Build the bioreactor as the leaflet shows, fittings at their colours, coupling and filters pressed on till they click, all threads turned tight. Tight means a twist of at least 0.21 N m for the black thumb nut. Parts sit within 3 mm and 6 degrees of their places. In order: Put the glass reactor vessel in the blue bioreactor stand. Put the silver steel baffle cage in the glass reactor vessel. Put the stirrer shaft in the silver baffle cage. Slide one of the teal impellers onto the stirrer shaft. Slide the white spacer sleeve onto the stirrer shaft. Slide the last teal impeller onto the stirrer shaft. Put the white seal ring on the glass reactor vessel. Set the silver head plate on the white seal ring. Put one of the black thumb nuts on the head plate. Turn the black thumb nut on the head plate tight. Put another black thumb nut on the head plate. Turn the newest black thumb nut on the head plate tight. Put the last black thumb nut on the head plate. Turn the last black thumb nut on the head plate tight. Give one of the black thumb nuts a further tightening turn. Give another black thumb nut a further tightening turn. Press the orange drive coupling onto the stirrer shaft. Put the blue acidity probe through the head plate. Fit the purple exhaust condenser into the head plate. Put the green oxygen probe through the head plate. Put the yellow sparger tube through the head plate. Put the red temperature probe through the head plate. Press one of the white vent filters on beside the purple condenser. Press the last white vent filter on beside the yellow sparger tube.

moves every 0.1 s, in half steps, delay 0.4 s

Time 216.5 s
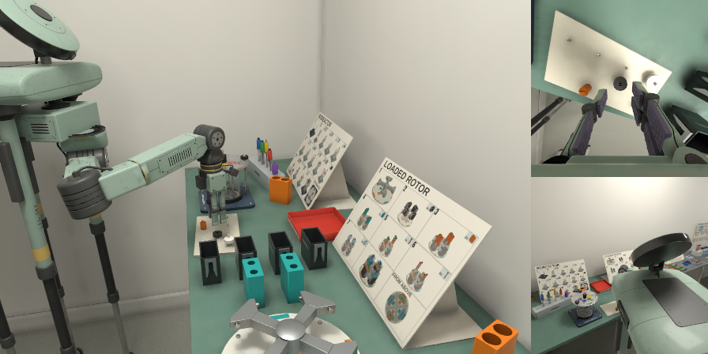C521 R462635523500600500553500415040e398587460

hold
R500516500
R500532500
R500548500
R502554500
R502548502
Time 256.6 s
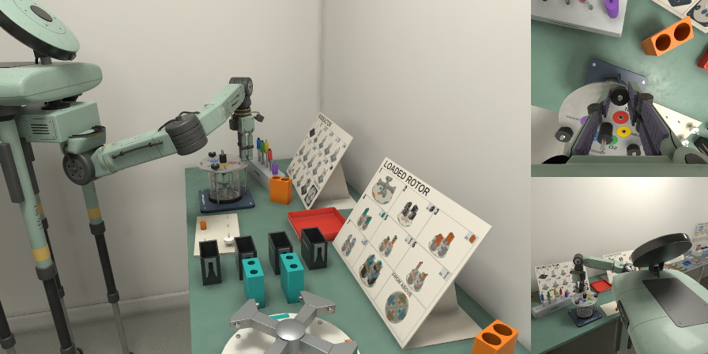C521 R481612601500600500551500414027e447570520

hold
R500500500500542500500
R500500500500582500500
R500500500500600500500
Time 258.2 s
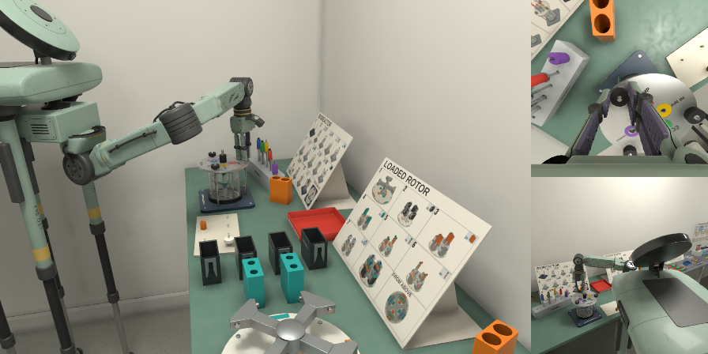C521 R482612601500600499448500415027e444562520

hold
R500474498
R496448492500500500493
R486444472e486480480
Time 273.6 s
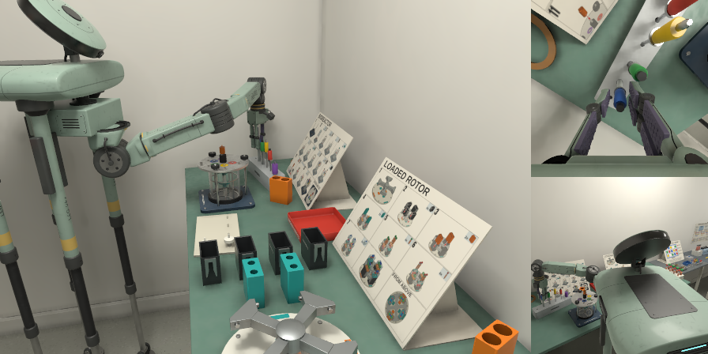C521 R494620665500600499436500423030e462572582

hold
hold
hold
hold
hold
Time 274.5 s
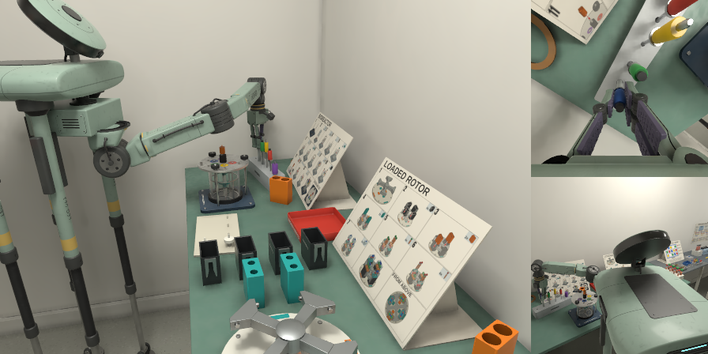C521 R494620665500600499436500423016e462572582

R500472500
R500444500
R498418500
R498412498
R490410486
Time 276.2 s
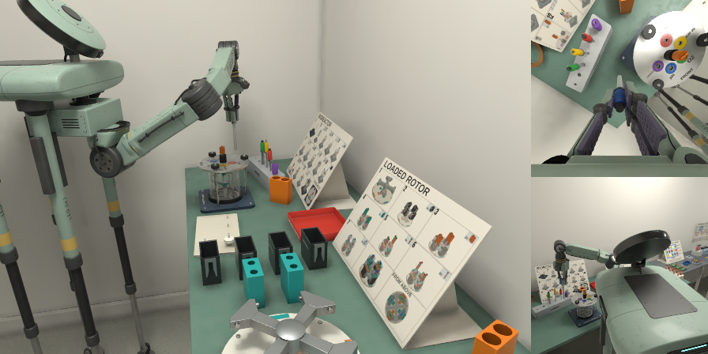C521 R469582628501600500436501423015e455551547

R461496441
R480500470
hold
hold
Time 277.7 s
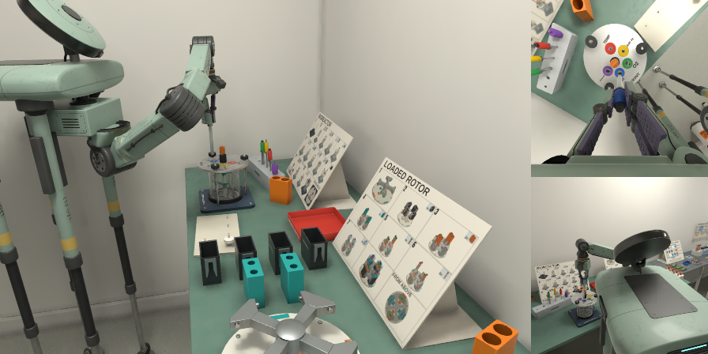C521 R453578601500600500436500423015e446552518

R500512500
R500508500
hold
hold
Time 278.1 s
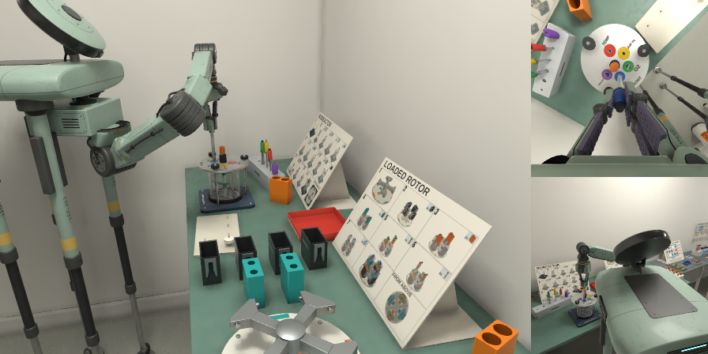C521 R453584600500600500436500423015e447555516

hold
R500522500e506516496
R500546500e508524492
R500562500e510532488
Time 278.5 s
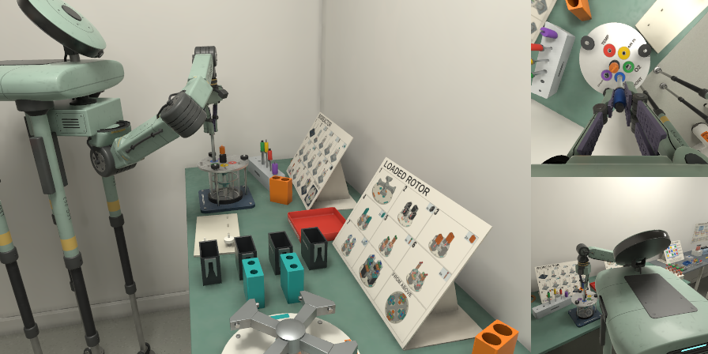C521 R453585600500600500436500423015e447556516

R500568498
R500574498
R500572498
R500560500
R500544500
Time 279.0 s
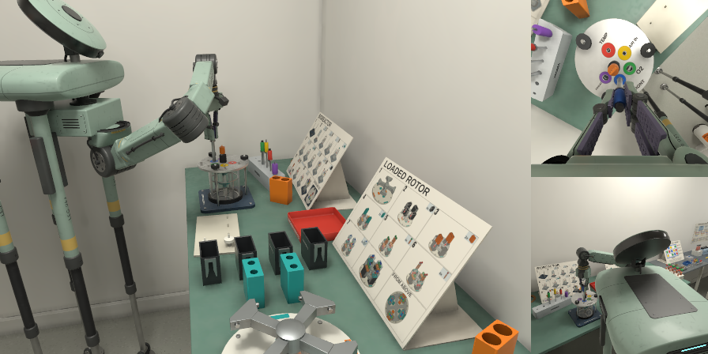C521 R454593600500600499436500423015e448560515

R500524500
hold
hold
R500502500500500500510
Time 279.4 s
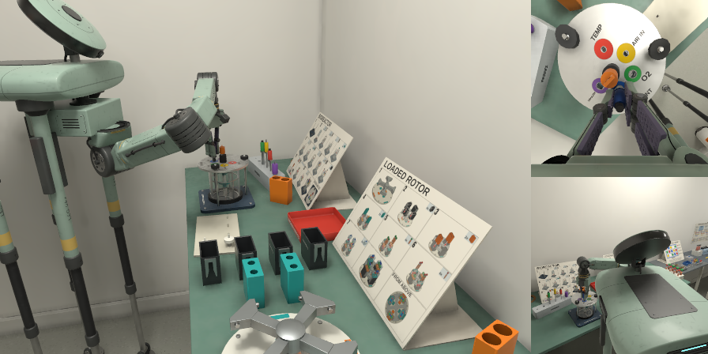C521 R453608600500600499436500423015e450566512

R500502500500500500508
hold
hold
hold
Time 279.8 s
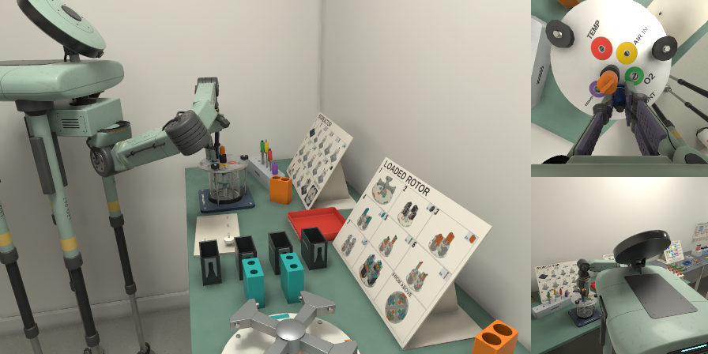C521 R453611600500600500436500423015e450567512

hold
R500474500e500494504
R502448500e498484508
R502428502500498500500e496472512
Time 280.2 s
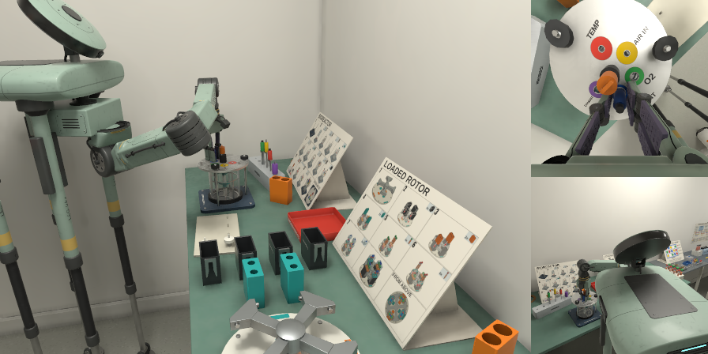C521 R453611600500600500436500423024e450567511

R508424504500492500513e498470518
R528436512500466500500e514490530
R552458521500438500500e518496536
R572484527500416502500e523504540
R582502531500402500500e521502540
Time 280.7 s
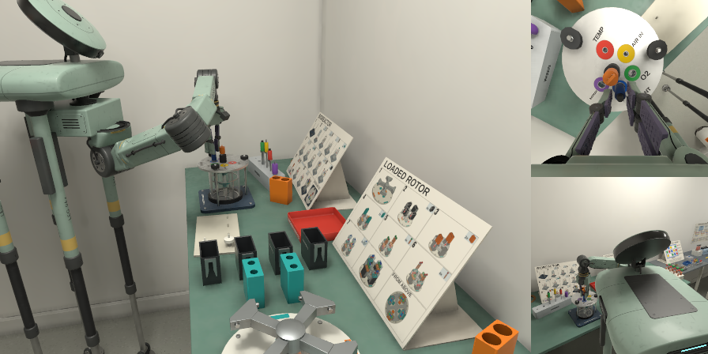C521 R454602600500600500436500423024e449564513

R586522533500396500500e523510540
R588536535500394498500e523514540
R588546535500394498500e527526542
R590554535500392498500e523522540
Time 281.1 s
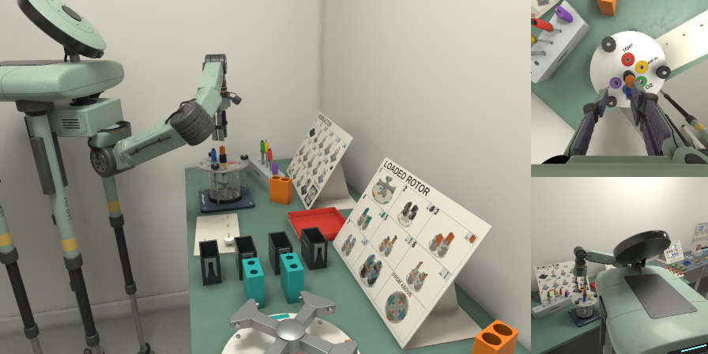C521 R463592604500600500471500404037e453562520

R592558533502392498500e525530544
R588556533502396498500e519520544
R588556533502394498500e519522548
R586554533500398498500
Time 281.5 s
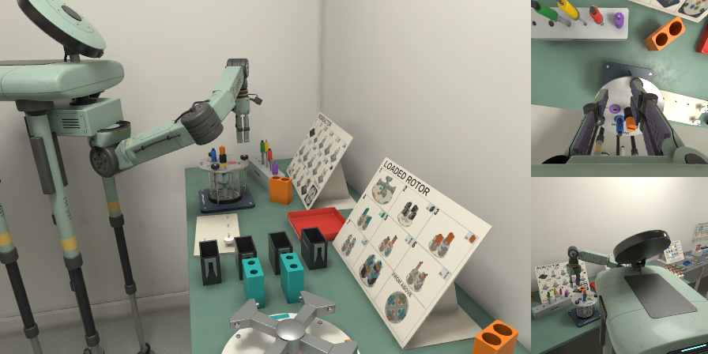C521 R481598611499600500544500410037e458565529

R568544527500420498500
R550534519500442498500
R526518508500468498500
hold
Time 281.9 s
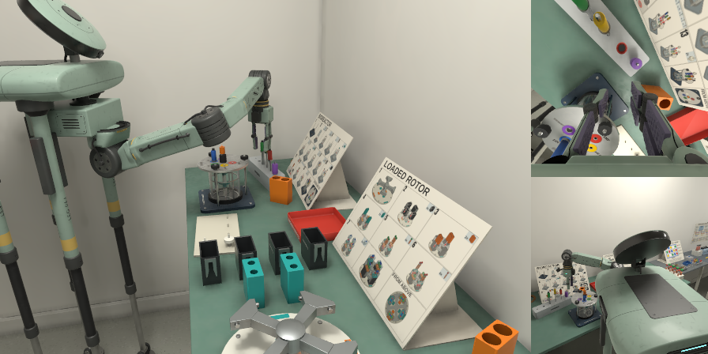C521 R500609618499600500594501466037e462570539

hold
hold
hold
hold
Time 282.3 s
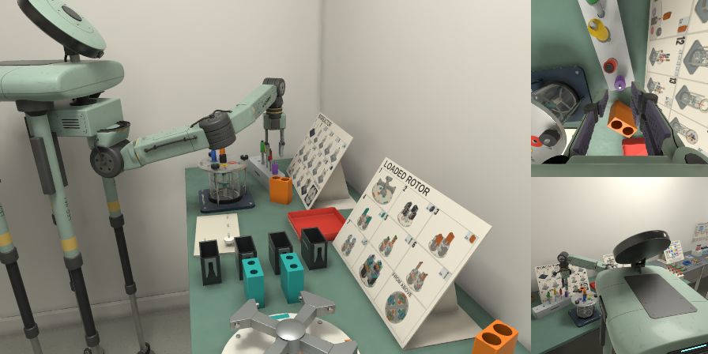C521 R510616622499600499600501509037e465575547

hold
R500520502
R500544502502500500500
R500566500
R500576500
R498564500
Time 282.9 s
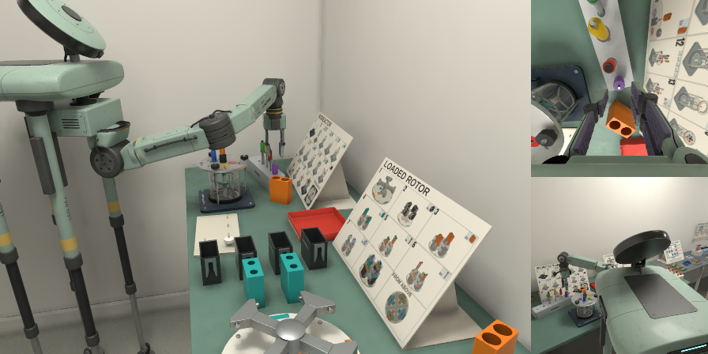C521 R510616622500600499599500510037e465575547

R498546500500500498500
R500520500
R500508500
hold
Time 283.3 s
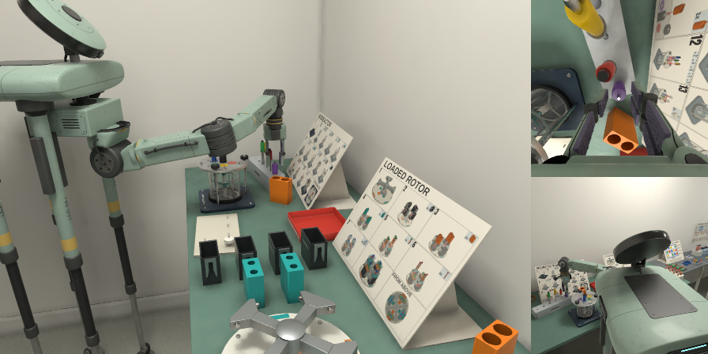C521 R510628622500600500599500510037e466581544

hold
R500498500500500500477
hold
hold
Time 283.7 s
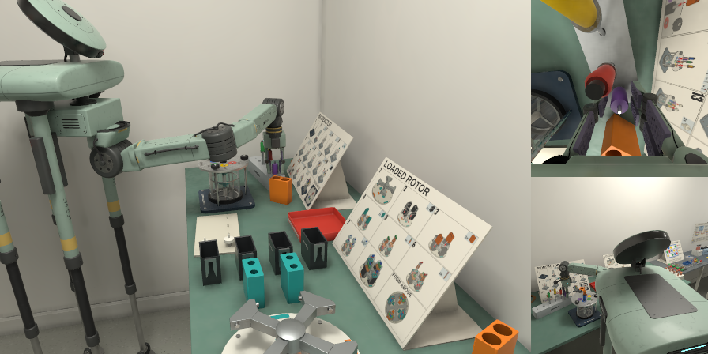C521 R510634622501600500599499510037e466584543

hold
hold
hold
hold
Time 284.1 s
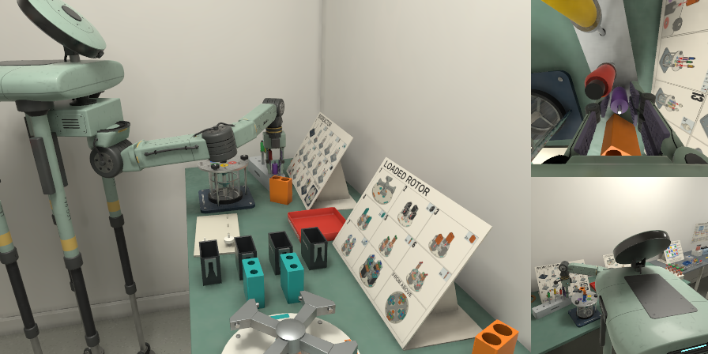C521 R510634622501600500599499510029e466584543

hold
hold
hold
hold
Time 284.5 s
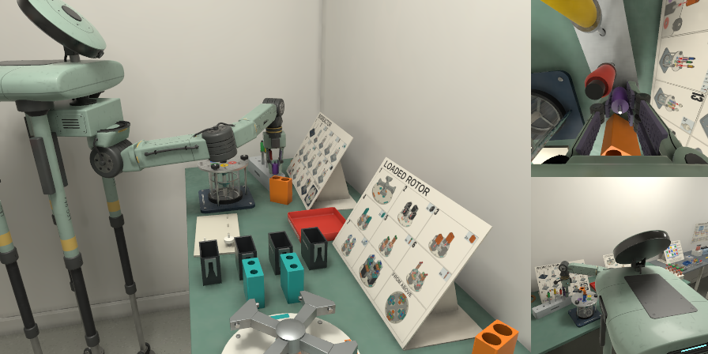C521 R510634622501600500599499510022e466584543

hold
R500476500
R498448500500498500500
R492424498500488500500
R480416494500472500500
R458424485500442500500
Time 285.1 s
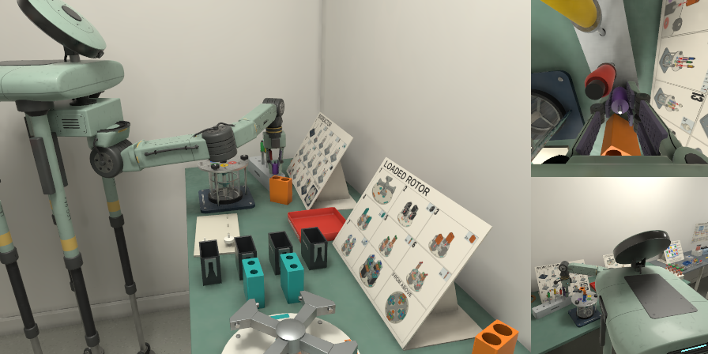C521 R510634622501600500599499510022e466584543

R436438479500412500500e482458464
R426452475498396502500e481464458
R422458477498392502500
R422460477500390502500e481476460
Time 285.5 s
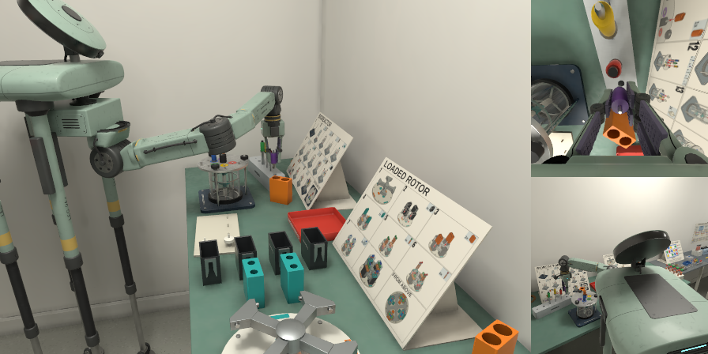C521 R508621622501600501598499520022e465577543

R422460475500388502500e481476462
R422458475498390502500
R422458475498392502500e482482472
R422460475498390502500e482482472
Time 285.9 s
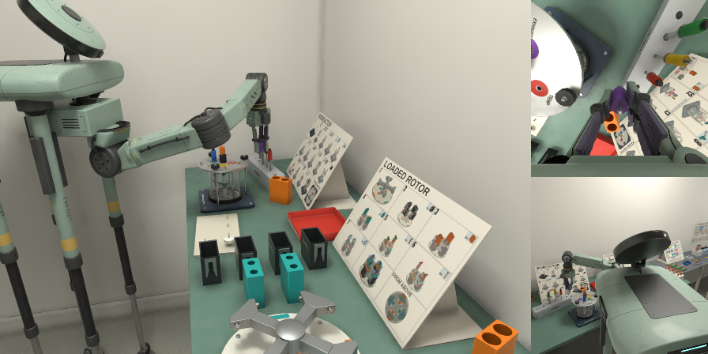C521 R494609617501600501563499578022e462571535

R424460475498392502500e482480474
R428470477498398502500e484486478
R438486481500414502500e492504480
R456510487500440502500
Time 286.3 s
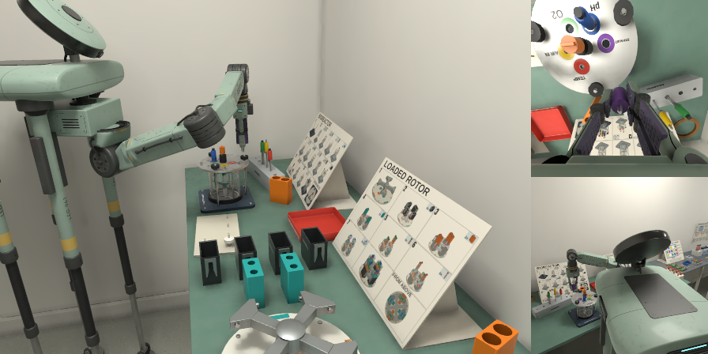C521 R477600612501600500488500599022e458566527

R480528494500470502500
R494526498
hold
R500500500500500500500
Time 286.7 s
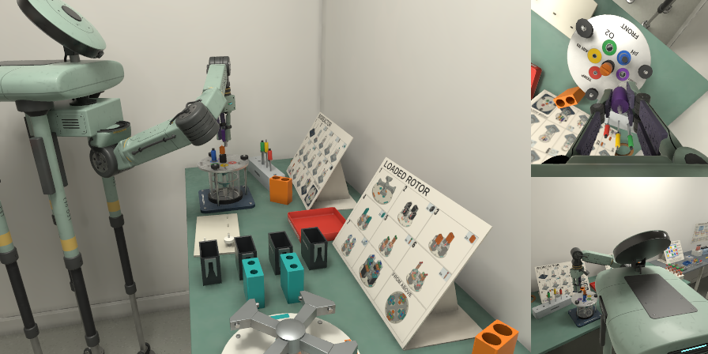C521 R463594607501600500425500567021e455564522

hold
R500500500
hold
hold
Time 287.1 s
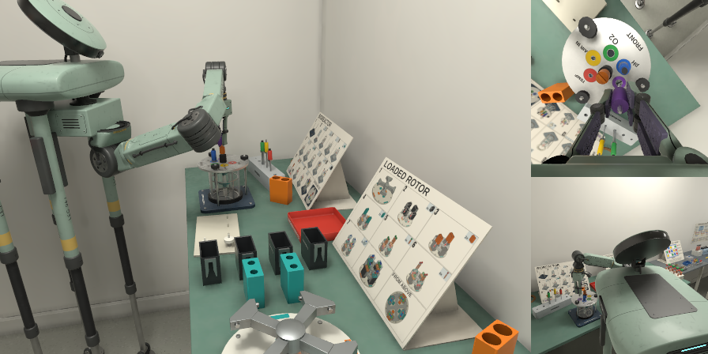C521 R460598606500600500417500556022e456568521

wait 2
R500514500e492490492
R500528498e486482486
R500530498e490492486
R500528498e496502492
R500522498
R500516500
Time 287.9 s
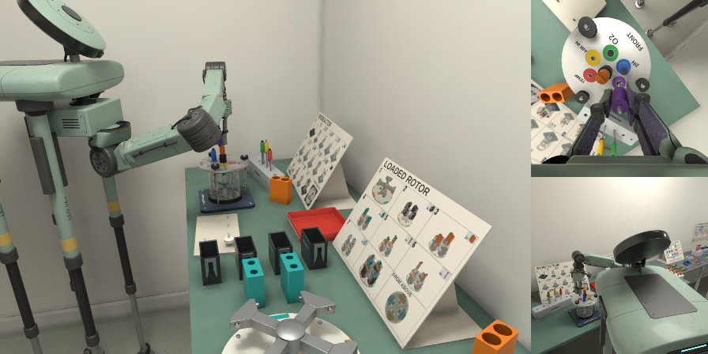C521 R460599606500600500417500556021e455567521

R500514500
R500512500
R500508500
hold
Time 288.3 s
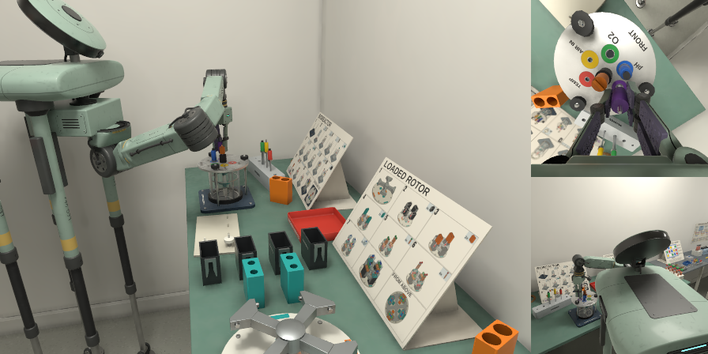C521 R460605606500600500417500556021e454567518

hold
hold
R500512500
R500522500
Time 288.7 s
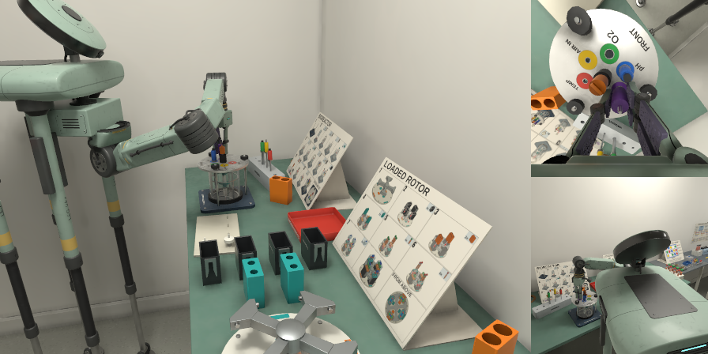C521 R460608606500600500417500556021e454568518

R500518500
hold
hold
R500502500500500502510
R500502500500500502508
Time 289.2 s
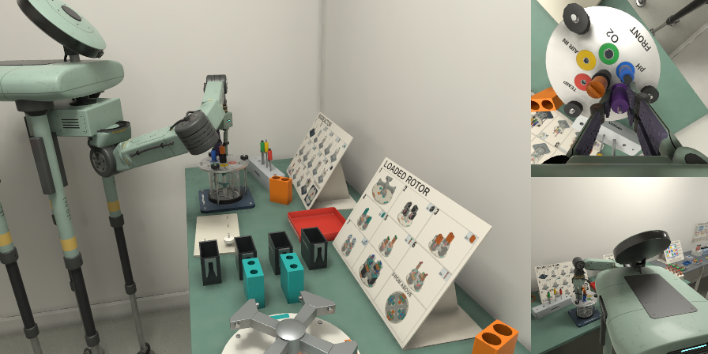C521 R460610606500600500417500556021e454569518

hold
hold
hold
hold
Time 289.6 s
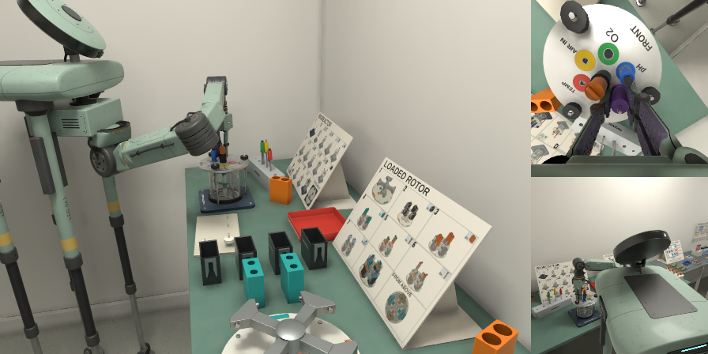C521 R460611606499600500417499556023e455570518

R500474500
R500446500
R500422500
R502418502500502500500
R512428516500516500500
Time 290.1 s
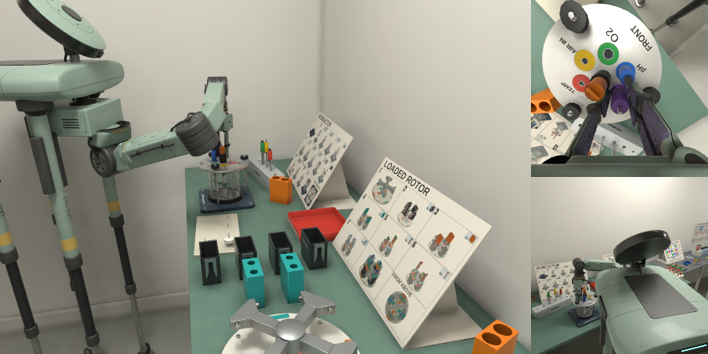C521 R460611606499600500417499556030e455570518

R526450534498534500500
R547484561498560500500
R565512581500584498500
R575526595500598498500e523490590
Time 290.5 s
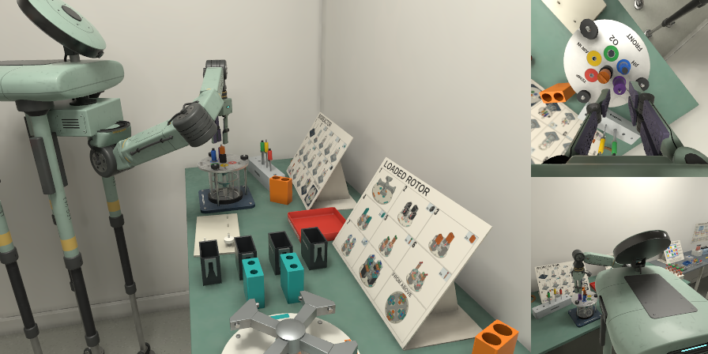C521 R460595606499600500418499557030e453563520

R577528597500602498500e525500598
R579530599500602498500e527514604
R581528601500604496500e522522610
R577530599500600498500
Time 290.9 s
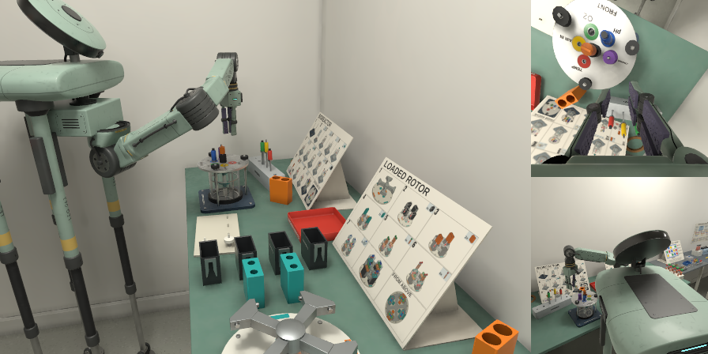C521 R471593620499600500454500589030e454555532

R571528591500594498500
R557524573500576496500
R539516549502552496500
R522510526502528496500
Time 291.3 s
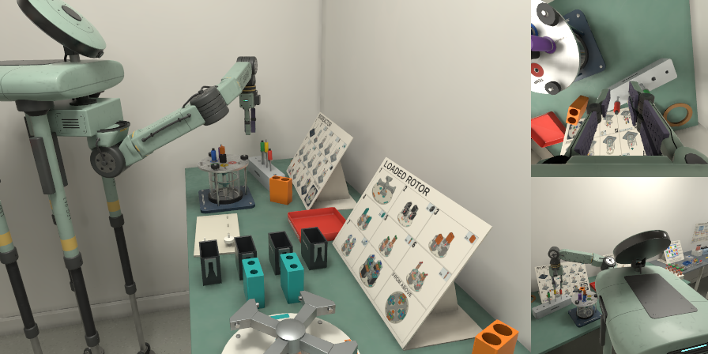C521 R487598641499600499526501597030e459557555

hold
hold
R500500500500500500500
hold
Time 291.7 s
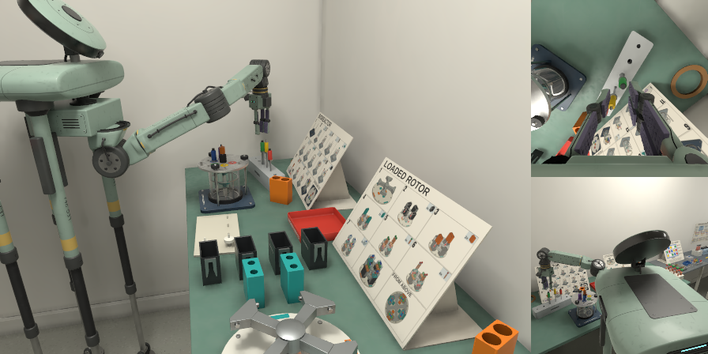C521 R498602654499600499568501573030e459560574

R500500500
hold
hold
R500520500
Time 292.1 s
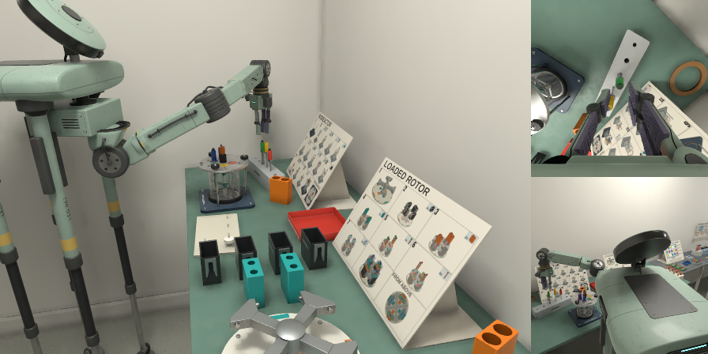C521 R498602654500600499569501572030e459561575

R500544500
R500566500502500500500
R502574500
R500564500
R500544500
R500522500
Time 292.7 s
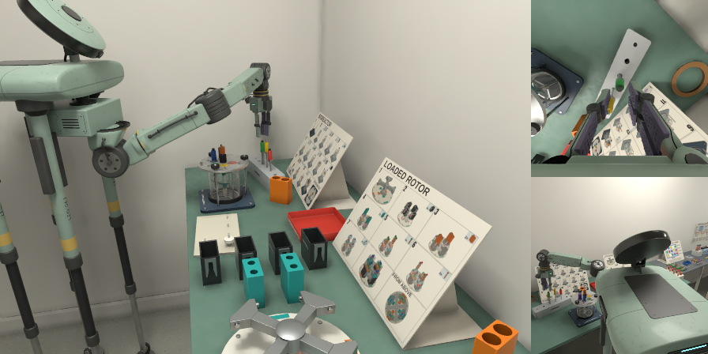C521 R498607654500600499569501572030e460562575

R500506500
hold
R500500500500500498479
hold
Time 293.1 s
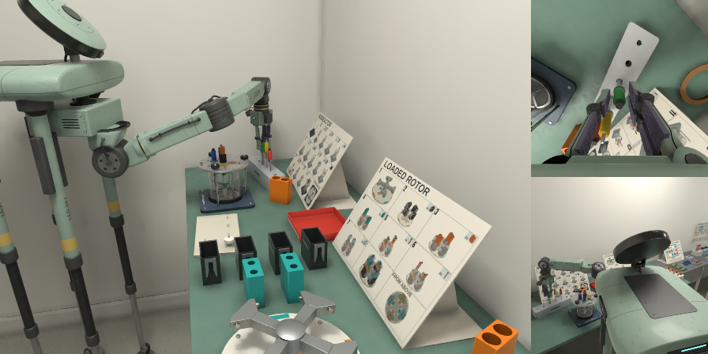C521 R498620654500600500569500572030e463568572

hold
hold
hold
hold
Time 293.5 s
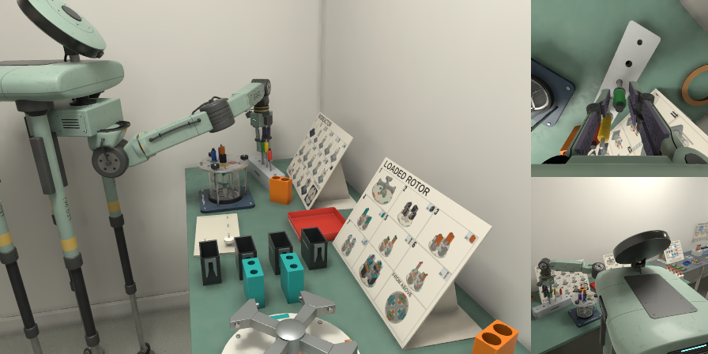C521 R498620654500600500569500572030e463568571

hold
hold
hold
hold
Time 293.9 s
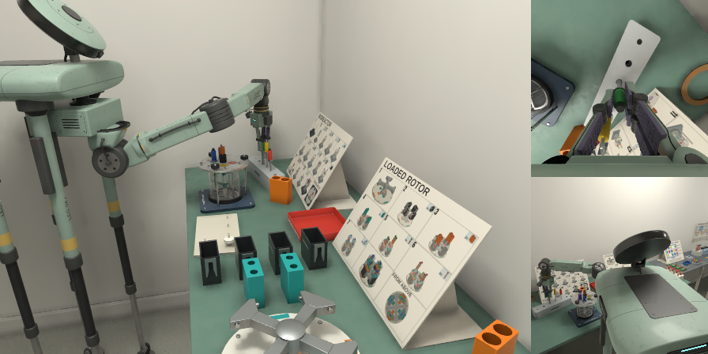C521 R498621654501600500569499572016e463568571

hold
hold
R500474500
R500448500
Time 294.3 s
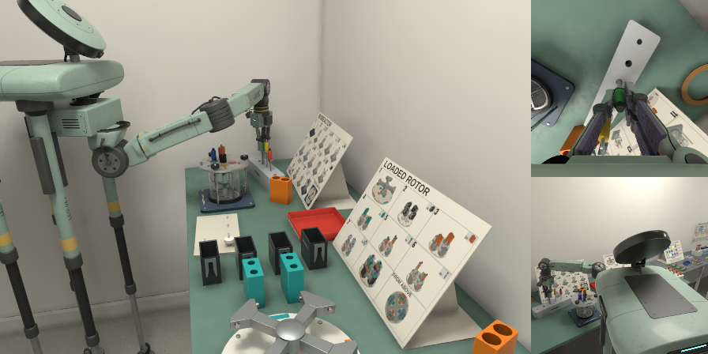C521 R498621654500600500569499572016e463568571

R498424500
R498418498
R494410492500506500500
R486412480500516500500
R467420454500534500500
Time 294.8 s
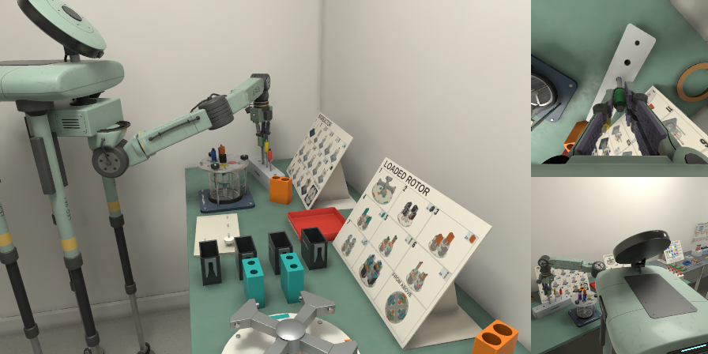C521 R498614654500600500569499572015e462566572

R451434427500550502500e491464422
R441440411500560502500e489468404
R439444409500564502500e491480406
R437444409498566502500e483478410
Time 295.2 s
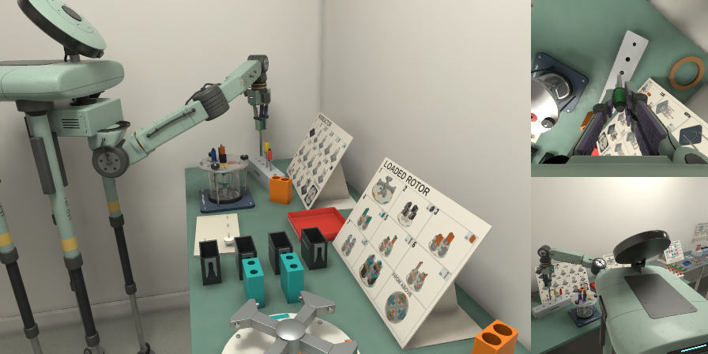C521 R496595651501600501575499567015e458558573

R435442405498566502500e481486414
R437442405498566502500e471480416
R439446407500566502500e461474417
R435446407500566504500e463482421
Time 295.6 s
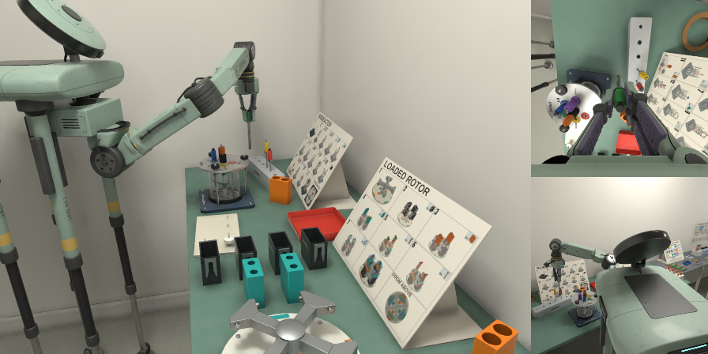C521 R484582634501600501596498529015e456551554

R433448405500566502500e455482421
R439464409498564502500e447480421
R445488419498558502500e447486425
R455522433500548502500
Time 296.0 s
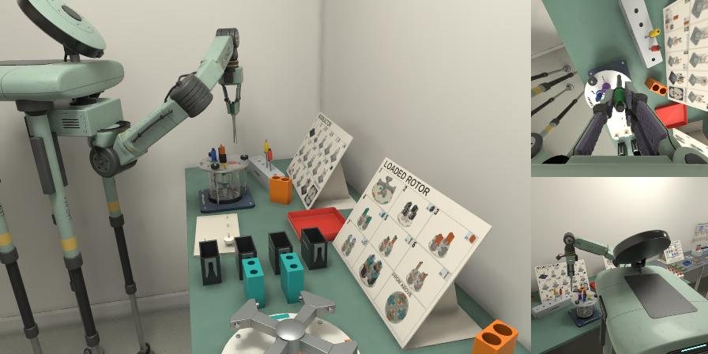C521 R471571614502600501598498482015e450546536

R465552448500538502500
R476558464500526504500
R482548476500518502500
R490526486
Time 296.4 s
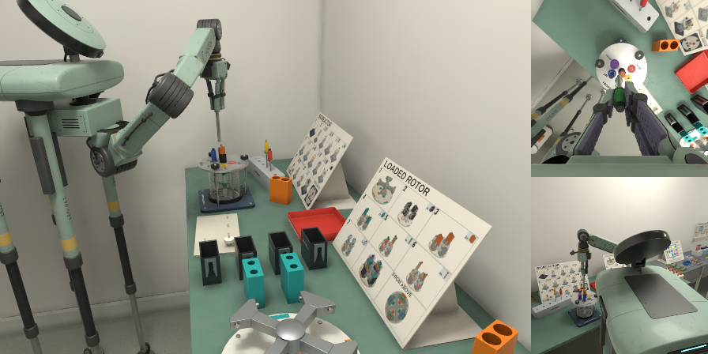C521 R458565596502600500581499442015e439543519

hold
hold
hold
hold
